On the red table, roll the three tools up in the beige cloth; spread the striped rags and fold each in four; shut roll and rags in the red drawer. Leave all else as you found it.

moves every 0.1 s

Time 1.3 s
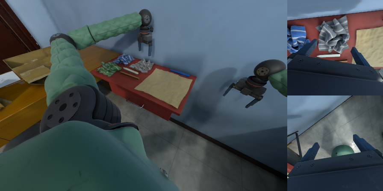C547 R638615344500600500562500421110e666572221 L501583444500600500562500421110e387549394 E551547

R500498499 L500498499
E506490
E519465
E538431
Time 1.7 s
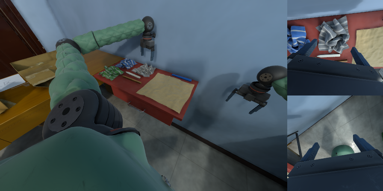C543 R642616338500600500559500419110e665573214 L510584443500600500559500419110e393550397 E553543

E553403
E559393
E553404
E536434
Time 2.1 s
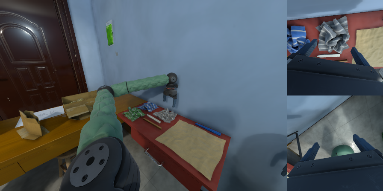C519 R662624299500600500539500408110e657581173 L557593432500600500539500408110e434559413 E566519

hold
R499499499
hold
hold
hold
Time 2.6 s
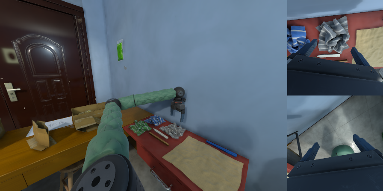C514 R665626291500600500535500406110e654583166 L566595429500600500535500406110e442561416 E569514

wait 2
R500497499 L499496498
R500492499e500496505 L499492498e505493501
R500487499e500490505 L499486499e505487501
R499481499e500484504 L500481499e505481501
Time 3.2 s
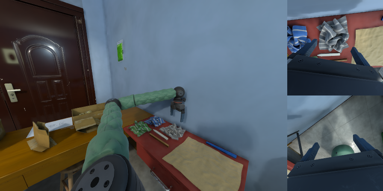C514 R665626291500600500535500406110e654584166 L566594428500600500535500406110e441561415 E569514

R499478498e500483505 L499477499e506479502
R499473499e500480505 L500473499e506478502
R500475499e500481505 L499475499e506478502
R500476499e500481505 L500476498e506478502
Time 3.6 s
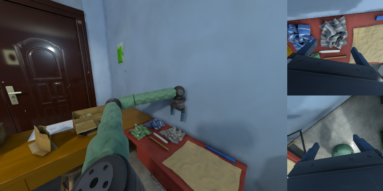C514 R665624291500600500535500406110e654583166 L566593429500600500535500406110e442561416 E569514

R499480499e500483505 L500478498e505479502
R499481499e500484505 L500480499e506480502
R499481499e500484505 L499480499e505480501
R500480499e500484505 L499480499e505481502
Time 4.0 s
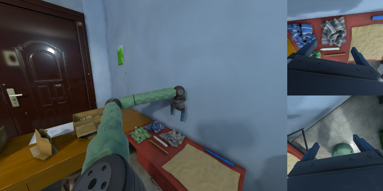C514 R665624291500600500535500406110e654583166 L566592428500600500535500406110e442561415 E569514

R500481499e500485505 L499481498e505481502
R499481499e500485505 L499481498e506481502
R499482499e500485505 L500481499e506481502
R499483499e500486505 L500482499e506482502
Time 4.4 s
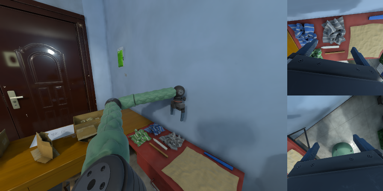C514 R665624291500600500535500406110e654583166 L566592428500600500535500406110e442561415 E569514

R500483499e499487505 L499483499e506483502
R500483499e499486505 L499482498e505481502
R499480499e499483505 L499480498e506479502
R499477499e500481505 L500476499e506477502
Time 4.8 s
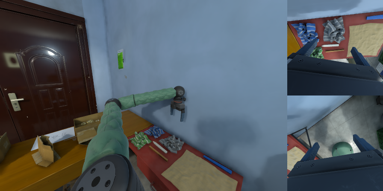C514 R665625291500600500535500406110e654584165 L565593428500600500535500406110e441562415 E569514

R499475498e500480506 L499476499e506477502
R499479498e500482505 L499478498e506478502
R500480499e500482506 L499479498e506478502
R500478499e500481506 L500477499e507477502
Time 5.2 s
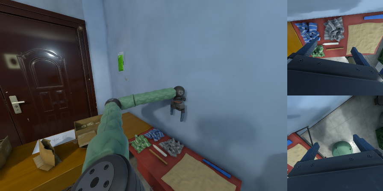C514 R665625291500600500535500406110e654584165 L565593428500600500535500406110e441562415 E569514

R499477499e500481506 L500477499e507478502
R499479499e500483506 L499479498e506479502
R499480499e500483506 L499479498e506479502
R499480499e500483506 L499479499e506479502
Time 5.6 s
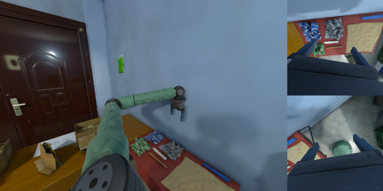C514 R665624291500600500535500406110e654583165 L565593428500600500535500406110e441561415 E569514

R500481498e500484506 L499481499e506480502
R500484498e499486506 L499484498e506480502
R499490499e499490506 L500489498e506484502
R499494499
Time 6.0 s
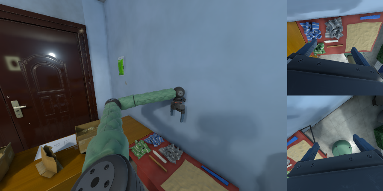C514 R665626291500600500535500406110e654584165 L566595428500600500535500406110e441561415 E569514

L499497499
L499497499
hold
hold
hold
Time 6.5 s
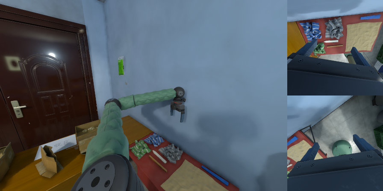C514 R665626291500600500535500406110e654583165 L565595428500600500535500406110e441561415 E569514

B499503502
B496509506
B492517510
B489523514
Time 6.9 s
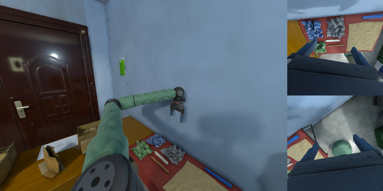C514 R664626292500600500535500406110e652583167 L565594429500600500535500406110e439561416 E569514

B487529518
B484535522
B481540525
R500499498 B479544527
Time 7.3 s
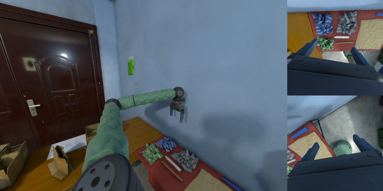C514 R664626291500600500535500406110e653583166 L565595429500600500535500406110e440561415 E569514

B478547530
B477549531
B476550532
B475552533
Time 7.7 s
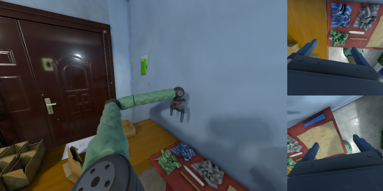C514 R665626291500600500535500406110e653583165 L565594428500600500535500406110e440561415 E569514

B477550532
B478548531
B478546529
B480542526
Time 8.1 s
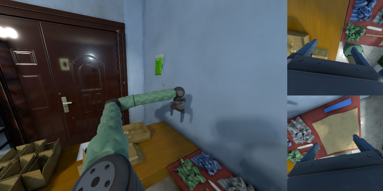C514 R665626290500600500535500406110e654583164 L566595428500600500535500406110e441561414 E569514

B482539525
B485534522
B487528517
B490521513
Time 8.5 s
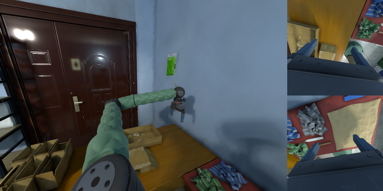C514 R665626290500600500535500406110e654583164 L566595428500600500535500406110e442561414 E569514

B493514509
B497507505
hold
hold
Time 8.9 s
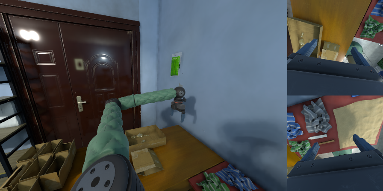C514 R666626290500600500535500406110e654583164 L566594427500600500535500406110e442560415 E569514

hold
hold
hold
R499498499 E492504
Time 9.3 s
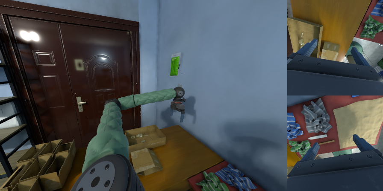C514 R665626291500600500535500406110e654583165 L565594428500600500535500406110e441561415 E569514

L500498498 E470516
E438533
E404552
E375568
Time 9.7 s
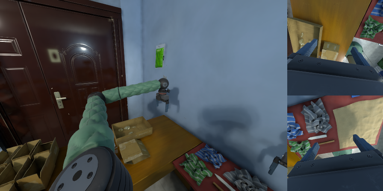C520 R650624322500600500552500415110e663581197 L526592438500600500552500415110e406558401 E558520

E355579
E347583
E351581
E367572
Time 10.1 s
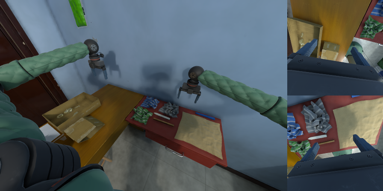C539 R567617396500600500592500461110e651574301 L399585419500600500592500461110e323552319 E522540

E394557
E429538
hold
hold
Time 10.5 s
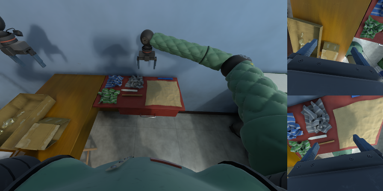C551 R502613413500600500600500497110e615571355 L338582373500600500600500497110e303548253 E501551

hold
hold
hold
hold
L503498499
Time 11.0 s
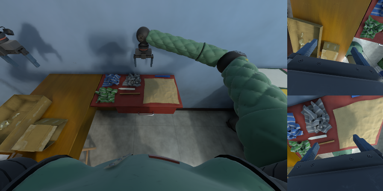C551 R499613414500600500600500499110e612570357 L335582370500600500600500499110e302548249 E500552

R504500499501497499500 L510501500500503500500
R508502499502494498494 L519505501500506500494
R513504500504491497500 L530509503500510500500
R516506501505488496490 L539512505500513500490
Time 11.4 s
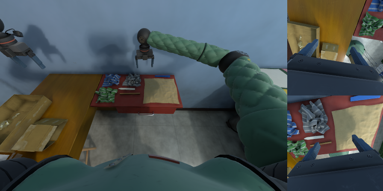C551 R503615414504600504600496508100e614570357 L344585371500600500599500488100e303547252 E500552

R518506501505486495500 L544514506500515500500
R518507501505486495496 L543515506500515500496
R518506501505486495500 L543515506500515500500
R517506501505487495496 L542514505500514500496
